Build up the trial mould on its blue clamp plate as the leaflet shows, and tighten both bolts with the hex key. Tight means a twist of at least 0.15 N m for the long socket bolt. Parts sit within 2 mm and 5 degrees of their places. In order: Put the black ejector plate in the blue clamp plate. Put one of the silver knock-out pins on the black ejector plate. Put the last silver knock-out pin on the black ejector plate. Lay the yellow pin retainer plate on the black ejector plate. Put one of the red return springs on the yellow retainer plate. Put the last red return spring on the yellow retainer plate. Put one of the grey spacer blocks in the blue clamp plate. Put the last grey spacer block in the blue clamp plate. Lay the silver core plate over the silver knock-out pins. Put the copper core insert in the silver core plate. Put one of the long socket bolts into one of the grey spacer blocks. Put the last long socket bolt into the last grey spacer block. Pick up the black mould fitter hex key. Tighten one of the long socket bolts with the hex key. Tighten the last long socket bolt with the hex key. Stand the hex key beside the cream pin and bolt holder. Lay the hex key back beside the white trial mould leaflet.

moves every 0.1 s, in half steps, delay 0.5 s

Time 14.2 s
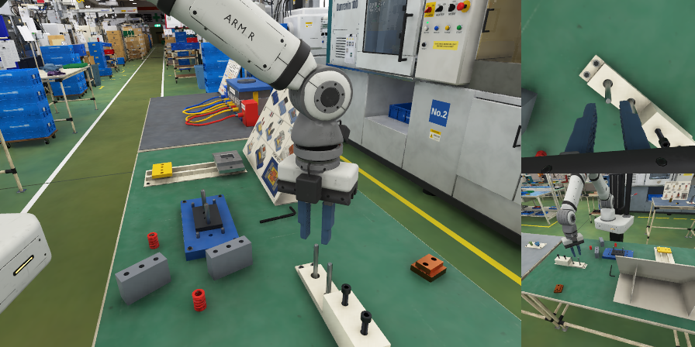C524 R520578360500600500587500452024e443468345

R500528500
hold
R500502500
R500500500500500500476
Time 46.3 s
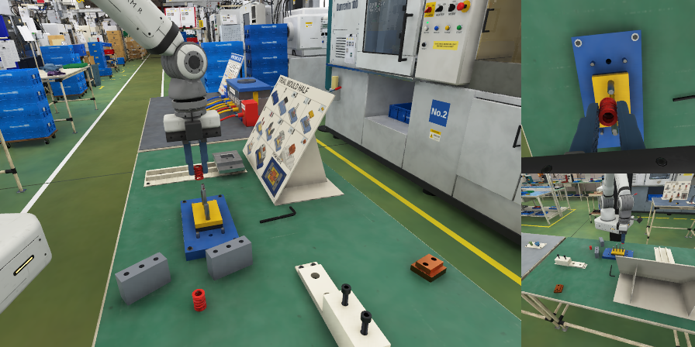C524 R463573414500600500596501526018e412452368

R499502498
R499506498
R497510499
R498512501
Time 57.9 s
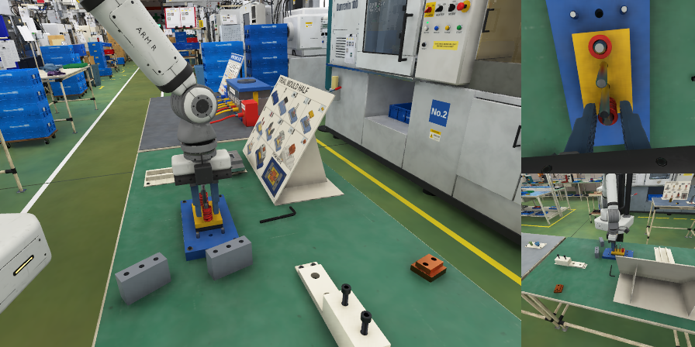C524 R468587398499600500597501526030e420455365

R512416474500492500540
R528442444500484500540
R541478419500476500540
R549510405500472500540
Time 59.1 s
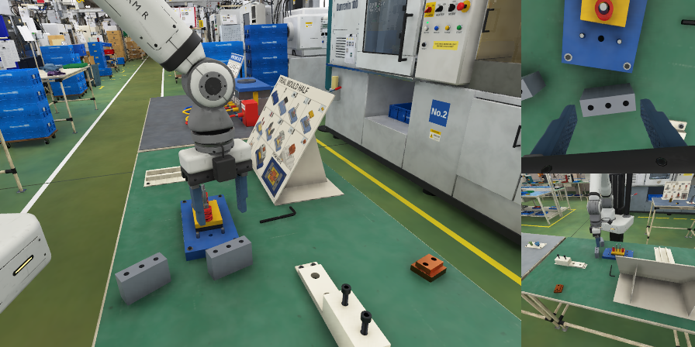C524 R481579372500600501586500551077e422451350

hold
hold
R498518501
R497534502
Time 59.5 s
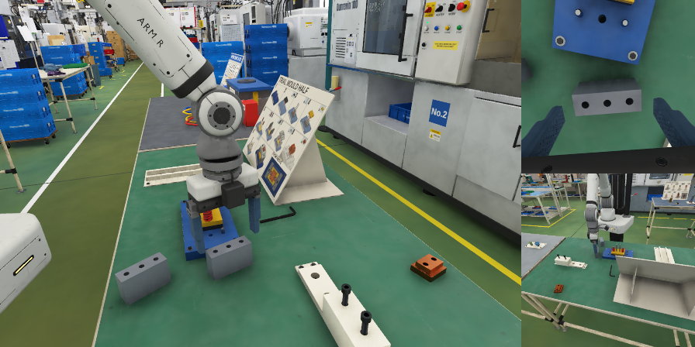C524 R483585370500600500585500553096e426454350

R498542501
R500536500
R499522498
hold
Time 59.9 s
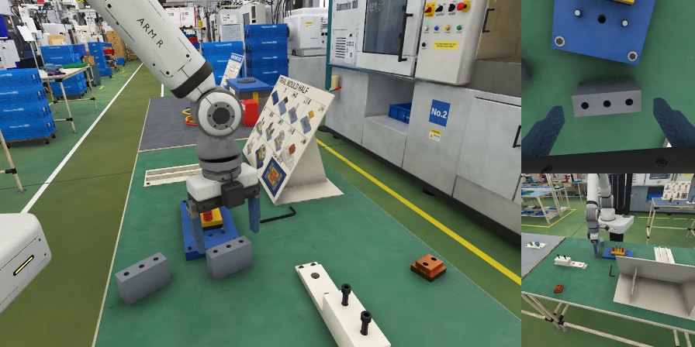C524 R482586370500600500585500553096e427455351

hold
R500498500502500499460
R500498500500500500460
R500498500500500500460
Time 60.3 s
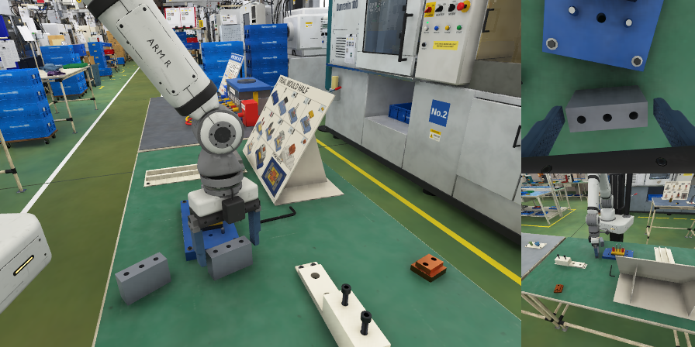C524 R482593370500600500585500553096e431458352

R500500500500500500460
R500500500500500500490
R500500500500500500490
R500500500500500500490
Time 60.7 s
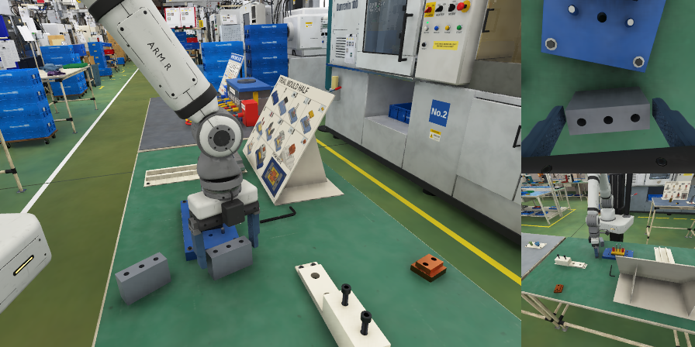C524 R482593370500600500585500553085e431458352

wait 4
R500472500
R499440506
R491410523502504499500
R480398543502508499500
R474406564499510498500
R471418578499512498500
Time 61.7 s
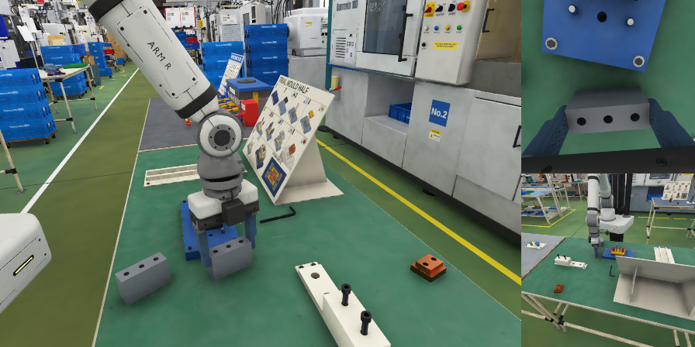C524 R482593370500600500585500553080e430458352

R465432586500512500500
R463438592500514500500
R463448595500516500500
R461458598500516500500
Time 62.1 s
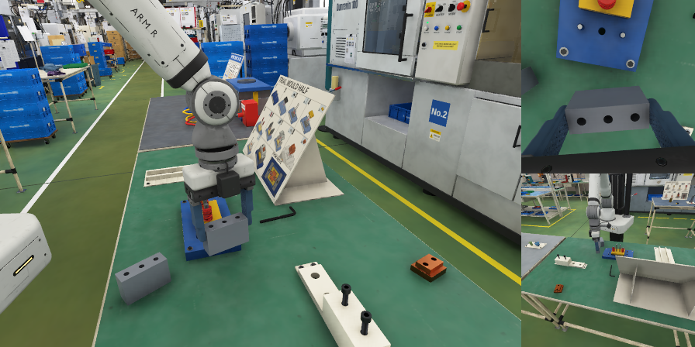C524 R480577376500600500587500550080e418450352

R460476601500516500500
R460494601500516500500
R463528592500514500500
R470556576502512499500
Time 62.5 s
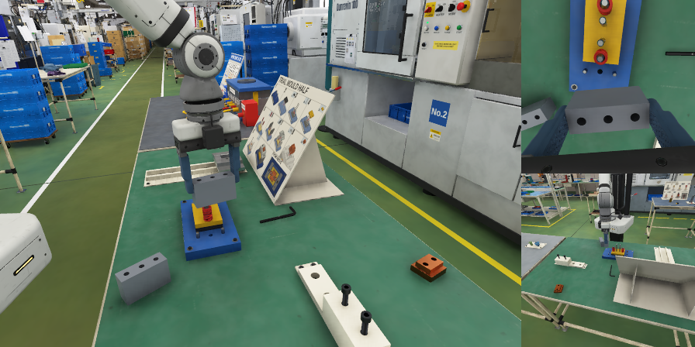C524 R473564393500600499591500542080e410446356

R482578550
R490584525500504500500
R495572508
R498552501
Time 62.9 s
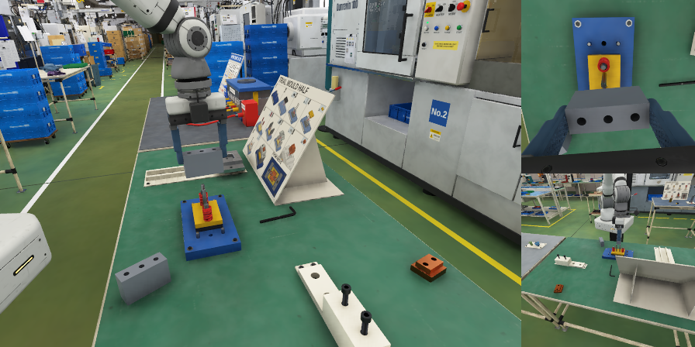C524 R465561413500600498595501531080e408449365

R500524500
hold
hold
hold
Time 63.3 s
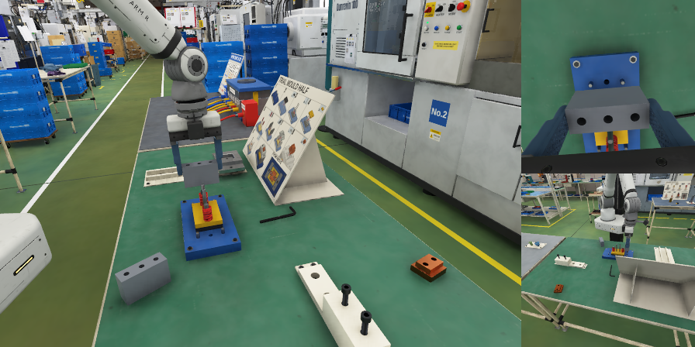C524 R461577422500600498596500527080e413456375

hold
hold
R499500498503500501500
R498504497
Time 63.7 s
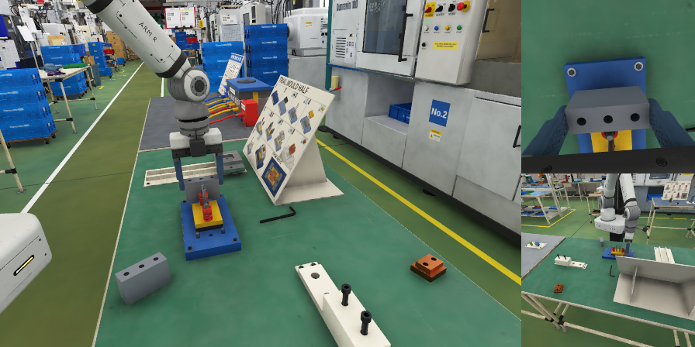C524 R461583422500600498596500526080e415458376

R498506497
R499506498
R498506501
R499508498
R499506498
R499506498
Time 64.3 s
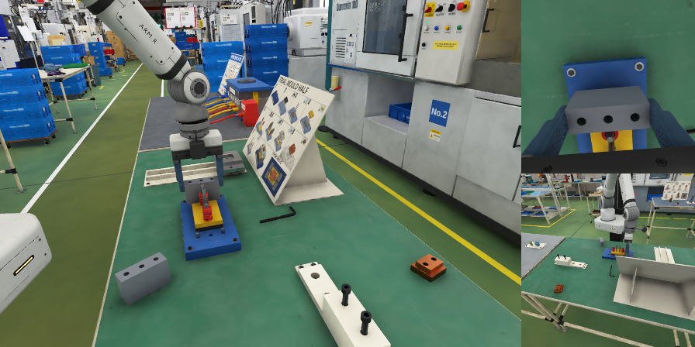C524 R461584422500600500596500526080e415458376

R498506501
R498504501
hold
hold
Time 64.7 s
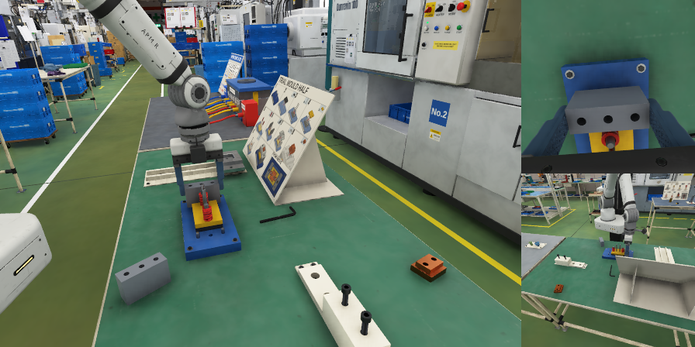C524 R461587422500600500596500526080e416459377

R499502498500500500510
hold
hold
R500500500
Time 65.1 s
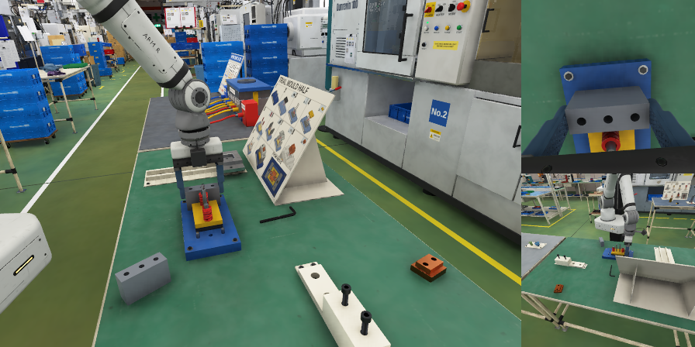C524 R461588422500600499596500526080e417460378

R500488500
R500458500
R498430489500498500500
R491414463500492500500
R484422434500486500506
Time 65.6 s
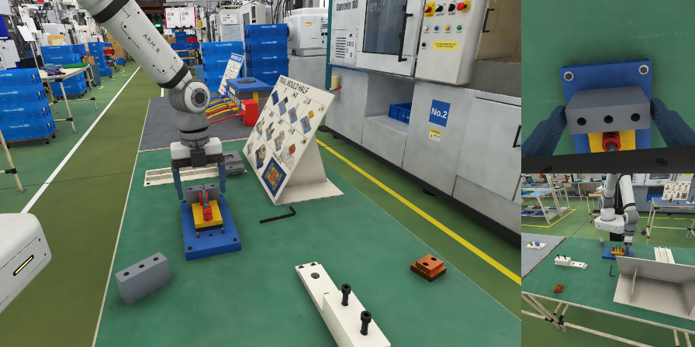C524 R461588422500600499596500526090e417460378

R477446408500480500500
R475474393500478500500
R473494387500476500500
R474506384498474501500
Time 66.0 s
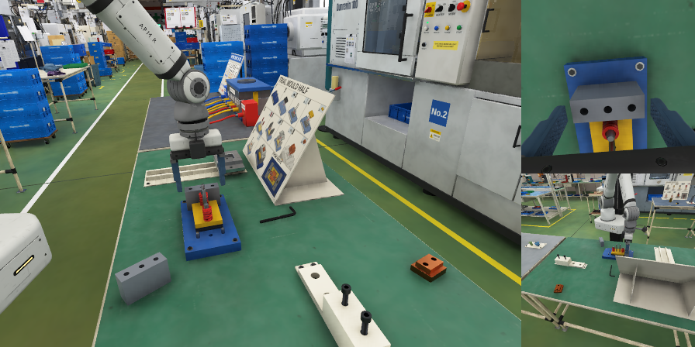C524 R461579421500600500596500528090e412454372

R472516385498474501500
R473524387498474501500
R474532388500474500500
R476536392499476498500
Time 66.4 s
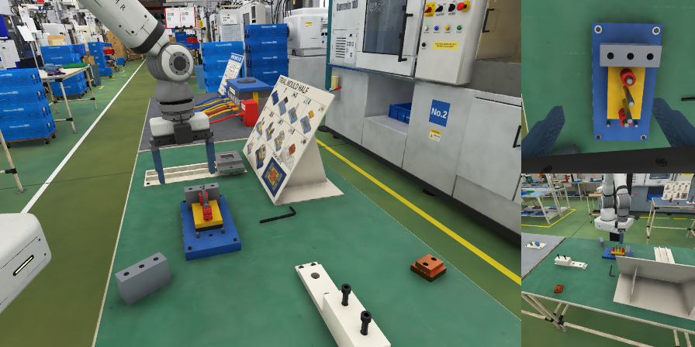C524 R457570402500600500591500540096e404445358

R478542398497478499500
R481544415497482499500
R487544442498488501500
R492534469500494500500
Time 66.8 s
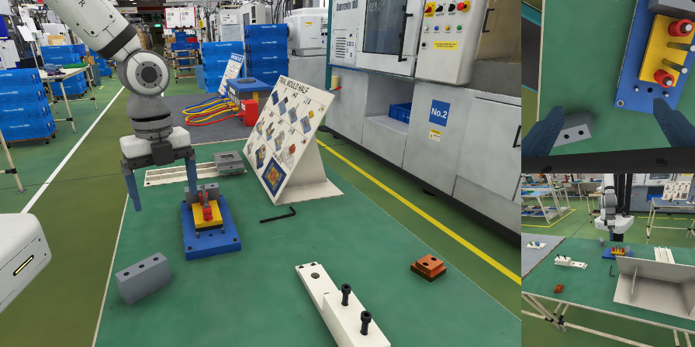C524 R451573379500600501583500556096e401441348

R497520488
hold
R500500500
hold
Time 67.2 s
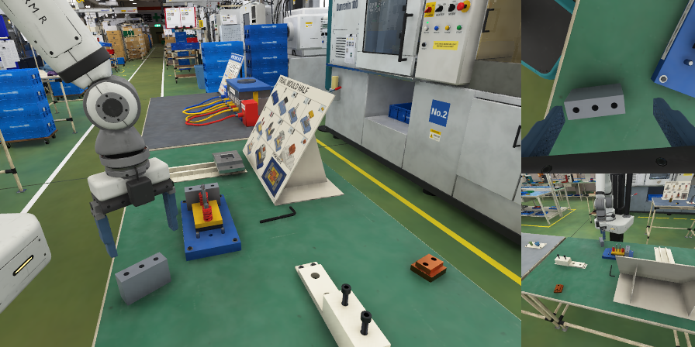C524 R447581360500600500574500568096e405442344

hold
R501514502
R501530502
R501540502
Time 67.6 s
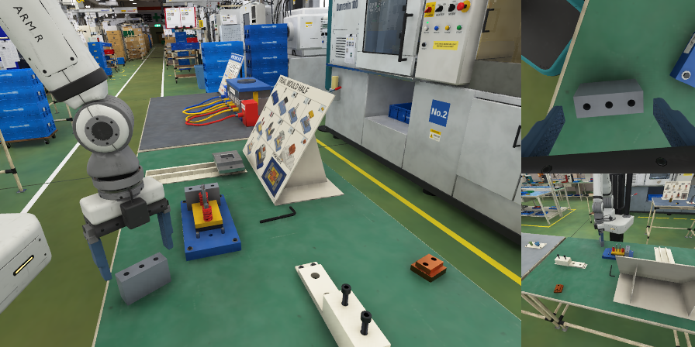C524 R446585358500600501573500569096e407443344

R500536500
R499522498
hold
hold
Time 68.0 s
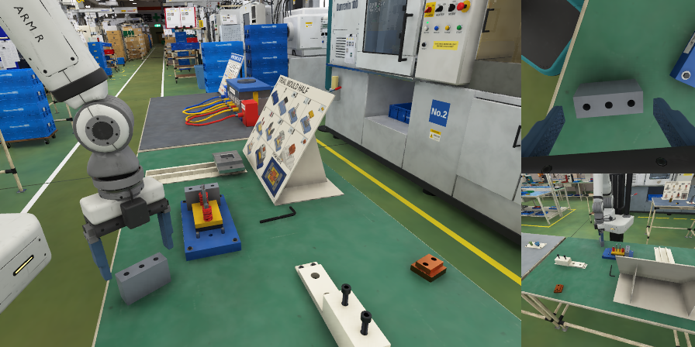C524 R446587358500600500573500569096e410444345

R500500500500500500460
R500500500500500500460
R500500500500500500460
R500500500500500500460
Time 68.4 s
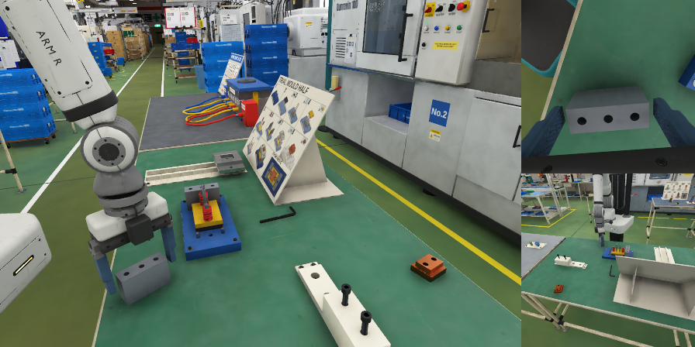C524 R446593358500600500573500569096e415447346

R500500500500500500460
R500500500500500500490
R500500500500500500490
R500500500500500500490
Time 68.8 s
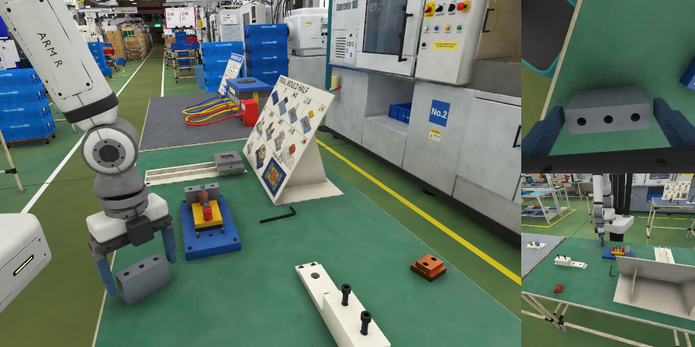C524 R447593358500600500573500569090e415447346

hold
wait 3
R514476500500502500500
R533456503500506500500
R564444511499516498500
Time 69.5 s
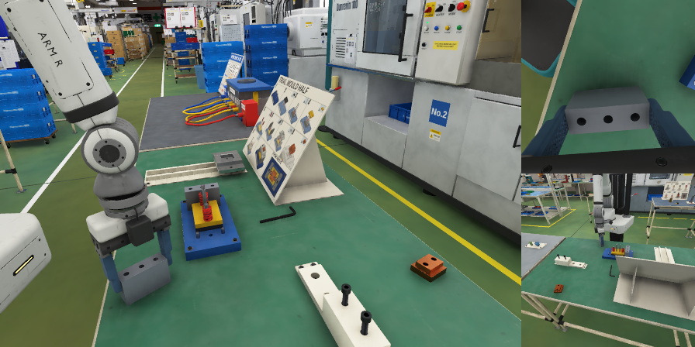C524 R446593358500600500573500569080e415447347

R585444522499524498500
R593452543500532500500
R585460562502536499500
R562472584502538499500
R542478596499536498500
R514490600500532500500
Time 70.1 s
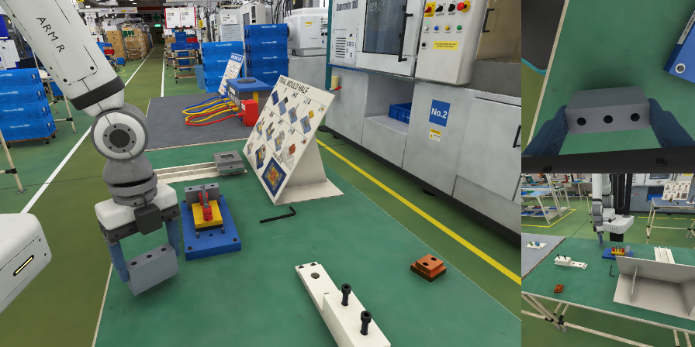C524 R455586359500600500578500563080e413445345

R498500594502526499500
R491514567502516499500
R491520539500508500500
R494516513
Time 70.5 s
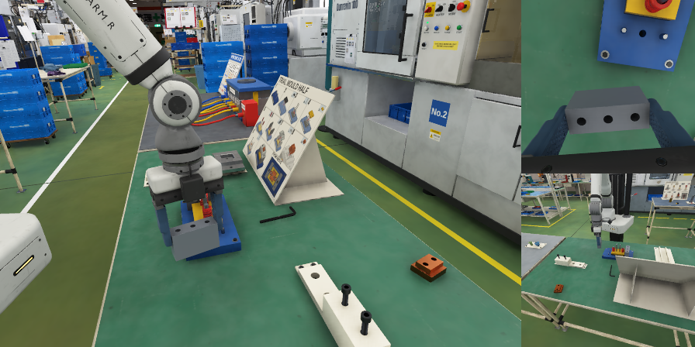C524 R470579373499600500591501542080e416448351

hold
hold
hold
hold
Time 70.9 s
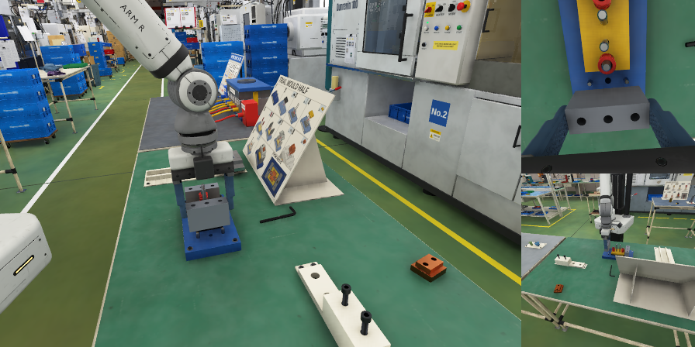C524 R471581389500600499596500527080e418452359

R498496501
R498502501
R500506500
R500508500
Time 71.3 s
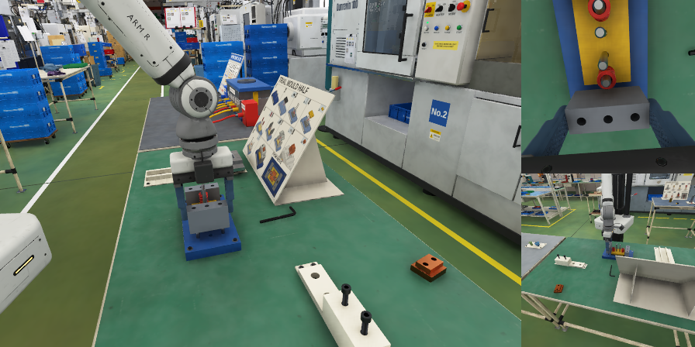C524 R470583390500600499596501527080e419452360

R500506500
R500506500
R500506500
R500506500
R497506499
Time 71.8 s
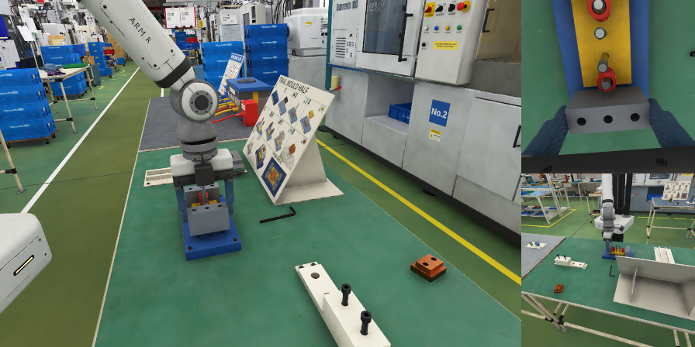C524 R470585390500600499596501527080e420453360

R497504499
hold
hold
R500494500
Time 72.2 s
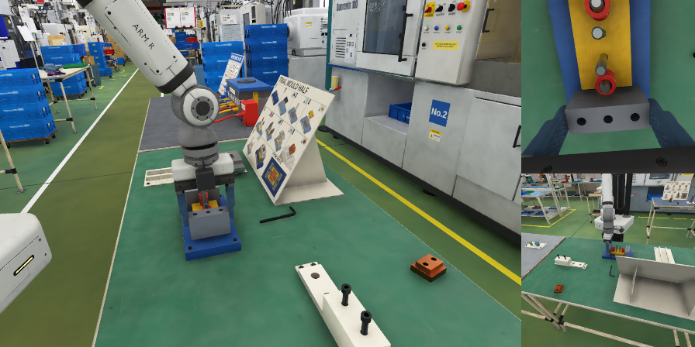C524 R470587390500600499596501527080e421454361

hold
hold
hold
hold
R500500500500500500510
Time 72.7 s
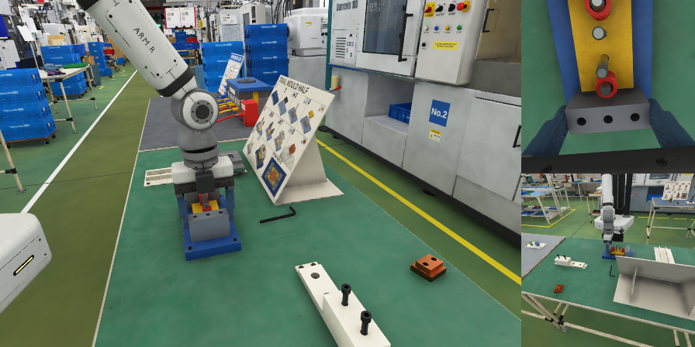C524 R470588390500600500596500527080e422455361

hold
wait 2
R497486499
R497458499
R499432513
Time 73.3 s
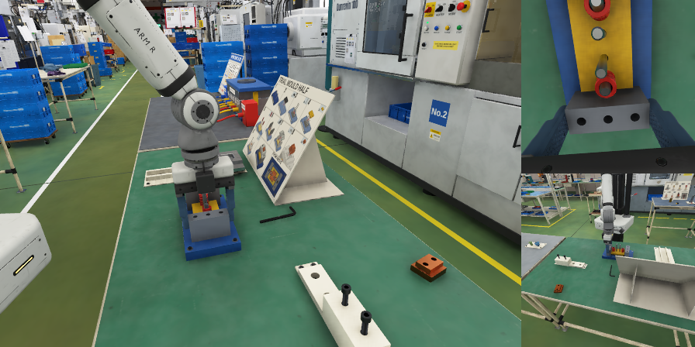C524 R470588390500600500596500527084e422455362

R499422543
R498432575500500500503
R499452600
R499474610
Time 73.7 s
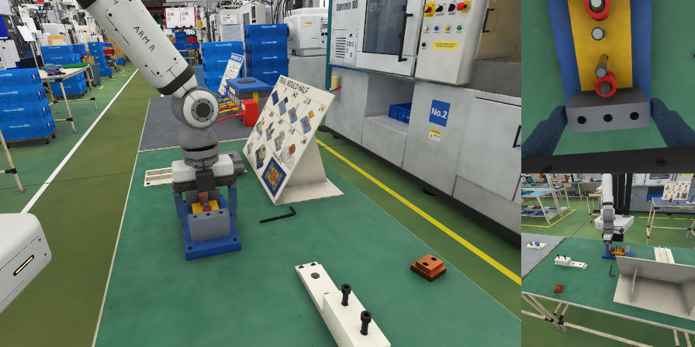C524 R470585390500600499596501527090e420453360

R498490617
R497498618
R498502617
R498506617
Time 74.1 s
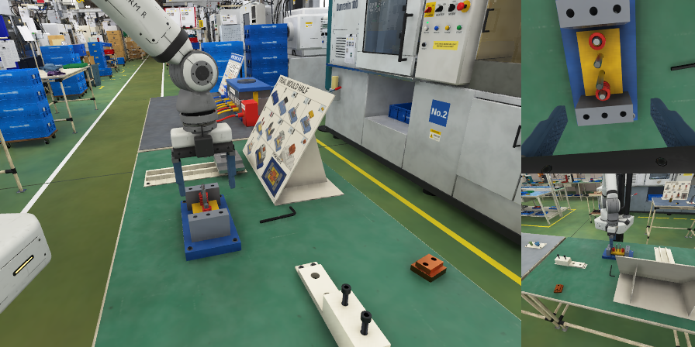C524 R470571403500600499596500527091e414450362

R498512617
R498516617502500499500
R499518614
R499520614
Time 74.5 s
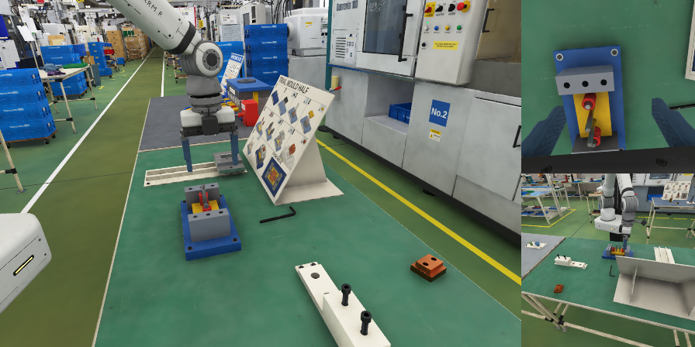C524 R469570426500600499596501527093e415457374

R499522614
R499524614
R499528614
R499532610
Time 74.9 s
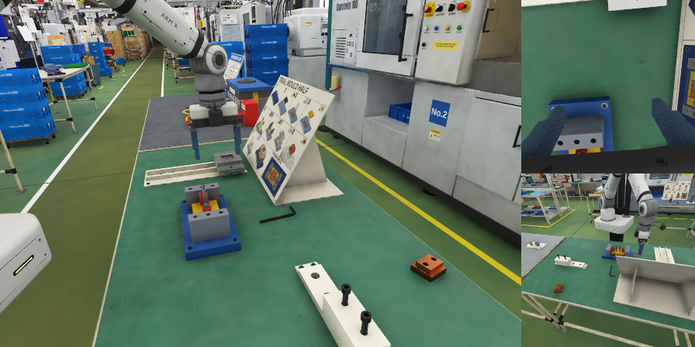C524 R469573450500600499596500527093e417468388

R499536603
R500536585
R499536558
R500528531
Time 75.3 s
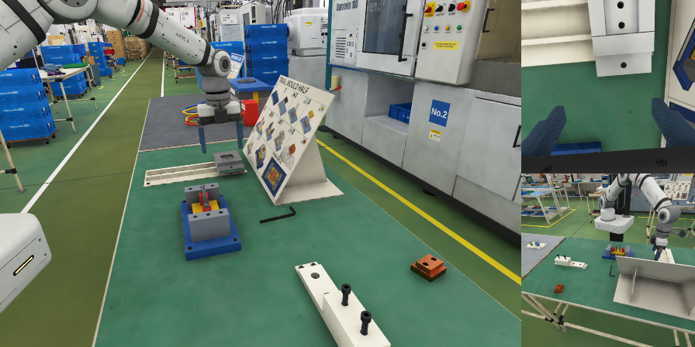C524 R469578473500600499596500527093e419485402

R500514512
hold
hold
hold
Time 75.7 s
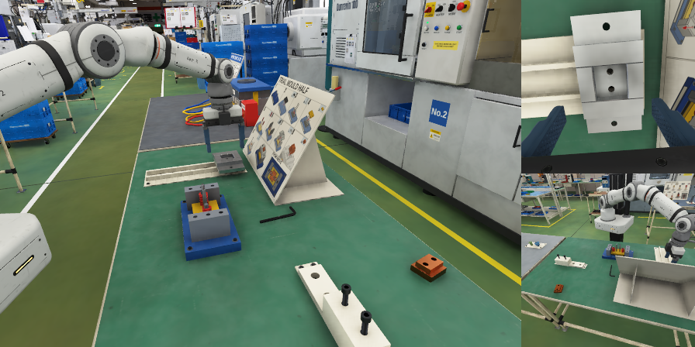C524 R469586490500600499596500527093e421509413

R500516504
R501532509
R498540508
R500532504
